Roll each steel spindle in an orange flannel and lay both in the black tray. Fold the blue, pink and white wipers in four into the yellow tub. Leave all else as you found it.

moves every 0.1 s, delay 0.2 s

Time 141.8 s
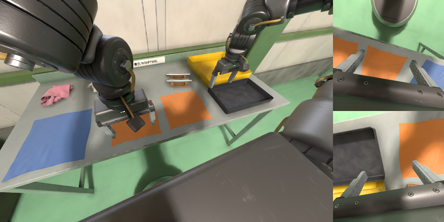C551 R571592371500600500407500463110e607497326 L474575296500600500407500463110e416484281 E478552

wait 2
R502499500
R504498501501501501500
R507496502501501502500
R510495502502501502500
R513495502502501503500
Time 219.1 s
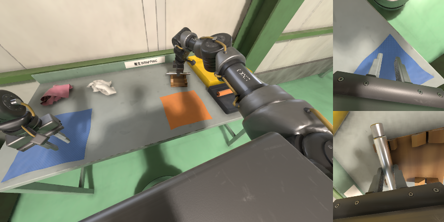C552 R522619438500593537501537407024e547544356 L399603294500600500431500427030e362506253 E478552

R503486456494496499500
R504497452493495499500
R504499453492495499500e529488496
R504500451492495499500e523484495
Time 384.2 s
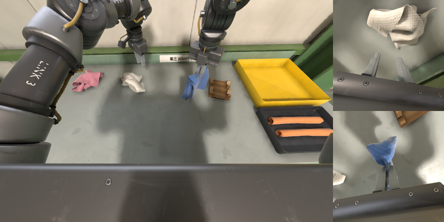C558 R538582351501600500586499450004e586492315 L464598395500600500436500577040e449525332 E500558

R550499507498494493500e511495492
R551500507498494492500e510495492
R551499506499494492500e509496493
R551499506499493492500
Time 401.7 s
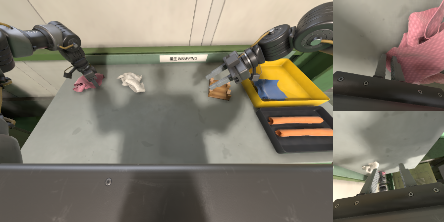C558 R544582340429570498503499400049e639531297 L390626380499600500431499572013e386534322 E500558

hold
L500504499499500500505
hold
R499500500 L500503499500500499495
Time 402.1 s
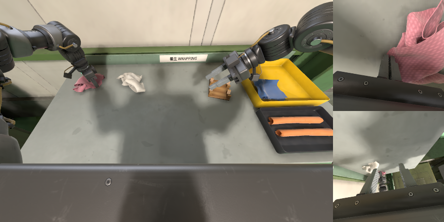C558 R544582340429570498503499400049e640531297 L390626380500600500431500572003e386534322 E500558

hold
L499504500
L499504500499500500500
hold
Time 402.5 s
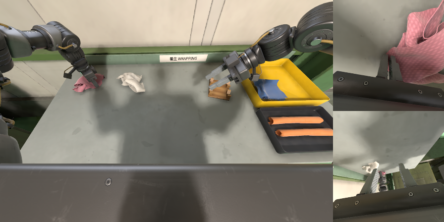C558 R544582340429570498503499400049e639531297 L391626380500600501431499572006e385534321 E500558

hold
L500503499
hold
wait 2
L500496499
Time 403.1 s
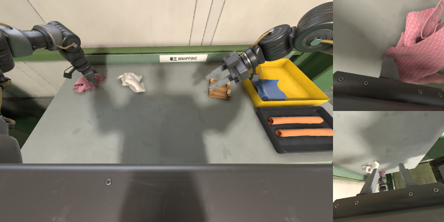C558 R544582340429570498503499400049e640531297 L390626380500600500431499572000e386534322 E500558

L500487499e498499499
L500481500e498495498
L500480500
L500480500500501500500
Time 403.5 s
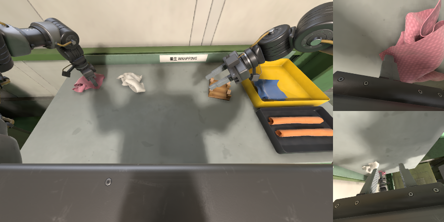C558 R544582340429570497503499400049e640531297 L391623379500600500431500572000e385534321 E500558

L500481500
L500488500
hold
hold
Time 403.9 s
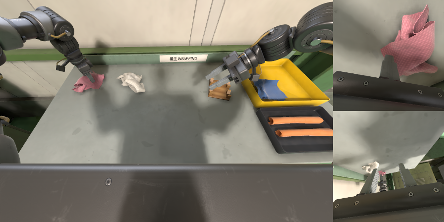C558 R544582340429570498503499400049e640531297 L390615379500600500431500573000e385530320 E500558

hold
hold
L500503499500500500510
L501506498500500500529
L502510498
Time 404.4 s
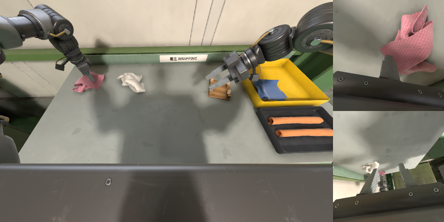C558 R544582340429570498503499400049e640531297 L391615380500600500431500573000e385529320 E500558

L502511498500499499518
L502512498
L501513499500500500500
L501512500
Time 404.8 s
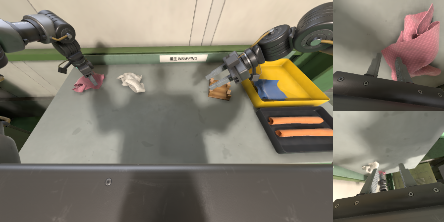C558 R544582340429570498503499400049e640531297 L391619379501600500431501572034e384531320 E500558

L500511500
L500509500
L500506500
L500502500
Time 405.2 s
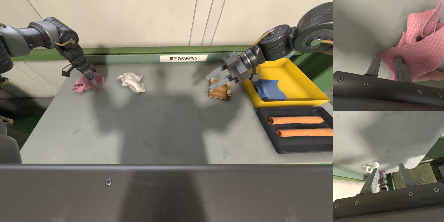C558 R544582340429570498503499400049e640531297 L391624378500600500431500572034e384534321 E500558

hold
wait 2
L500502500
L500504500
L500506500
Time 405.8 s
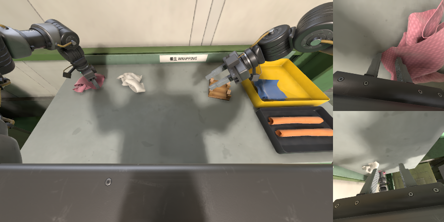C558 R544582340429570498503499400049e640531297 L391625379500600500431500572034e384535321 E500558

L500505499
L500504499
hold
hold
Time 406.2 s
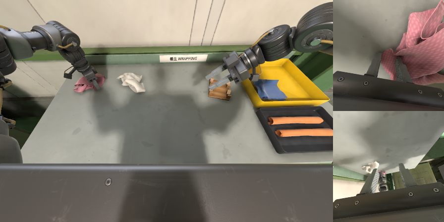C558 R544582340429570498503499400049e639531297 L391626379500600500431500572034e384536321 E500558

hold
L500503499
hold
hold
hold
L500504499499500499496
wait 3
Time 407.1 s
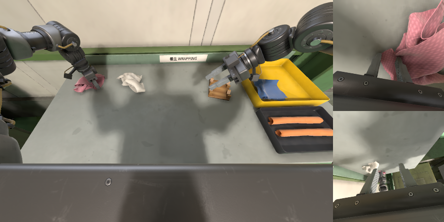C558 R544582340429570498503499400049e639531297 L391626379500600500431500572034e384536321 E500558

L500503499499500500497
hold
L500504499
hold
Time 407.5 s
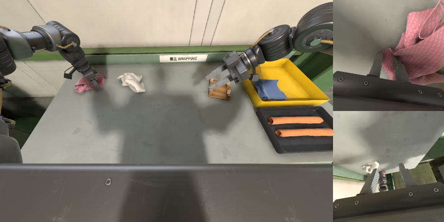C558 R544582340429570498503499400049e639531297 L391626379500600500431500572028e384536321 E500558

hold
L500503499
hold
L500504499
hold
hold
hold
hold
L500503499
hold
L500504499
hold
hold
hold
L500503499
hold
L500504499
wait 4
L500503499
hold
L500504499
hold
hold
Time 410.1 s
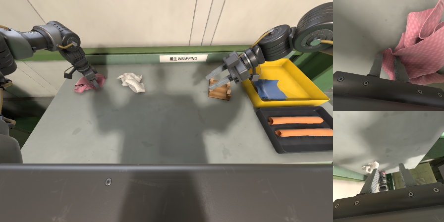C558 R544582340429570498503499400049e639531297 L391626379499600500431499572028e384536321 E500558

hold
hold
L500503499
hold
L500504499
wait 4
L500503499
hold
L500504499
hold
hold
hold
L500503499
hold
L500504499
hold
hold
L500503499499500499496
hold
L500504499
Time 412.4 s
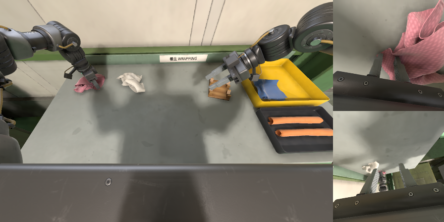C558 R544582340429570498503499400049e639531297 L391626379499600500431499572028e384536321 E500558

hold
L500504499499500499496
hold
hold
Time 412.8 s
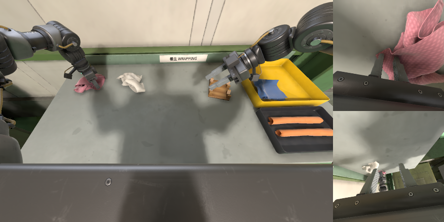C558 R544582340429570498503499400049e639531297 L391626379500600500431500572024e384536321 E500558

hold
L500503499500500500497
hold
L501504499
